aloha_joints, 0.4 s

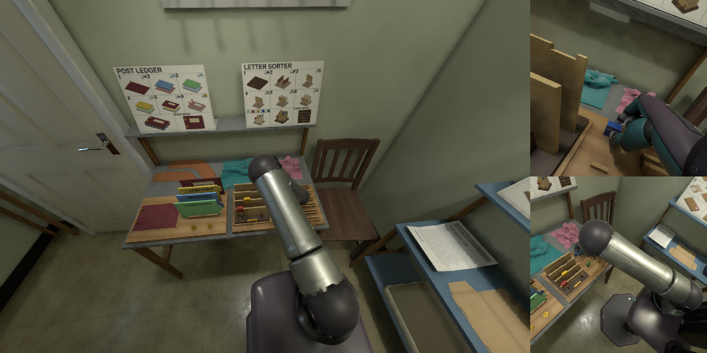R joints -20 75 -35 98 -30 -58 64, 636 25 53, 27 34 -90, 96 1 29, 3, tips 15 34 125, 15 60 127, 6 44 74, -10 40 66, -21 39 60. Torso joints 743. Base. Camera 21 147 867, 66 -6 -75, -9 -100 0
[-0.344, 1.303, -0.602, 1.707, -0.516, -1.019, 1.117, 0.03, 0.015, 0.034, 0.125, 0.015, 0.060, 0.127, 0.006, 0.044, 0.074, -0.010, 0.040, 0.066, -0.021, 0.039, 0.060, 0.743, 0.000, 0.000, 0.000]

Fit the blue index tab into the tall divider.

[-0.348, 1.262, -0.611, 1.721, -0.564, -0.992, 1.150, 0.00, 0.016, 0.044, 0.122, 0.017, 0.050, 0.124, 0.006, 0.044, 0.070, -0.010, 0.040, 0.062, -0.020, 0.040, 0.055, 0.743, 0.000, 0.000, 0.000]
